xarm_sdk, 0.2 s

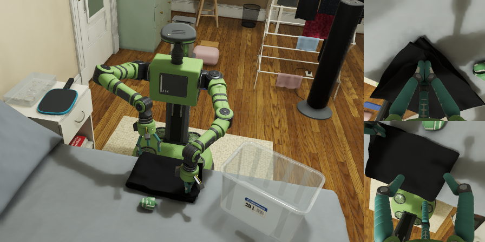R 522 -28 174, 20 17 -97, 77 -64 4, 89. L 612 182 45, 0 0 -100, 94 -34 0, 2. Camera 1692 281 1222, -80 -11 -58, -18 98 6
right.set_servo_cartesian([522.4, -27.6, 174.5, 177.5, -14.8, 50.8])
right.set_gripper_position(739)
left.set_servo_cartesian([612.4, 181.5, 45.5, 179.8, -0.2, 70.0])
left.set_gripper_position(17)

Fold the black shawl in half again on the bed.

right.set_servo_cartesian([522.6, -27.5, 174.3, 177.4, -14.8, 50.8])
left.set_servo_cartesian([617.7, 191.2, 45.5, 179.7, -0.3, 70.1])
left.set_gripper_position(0)
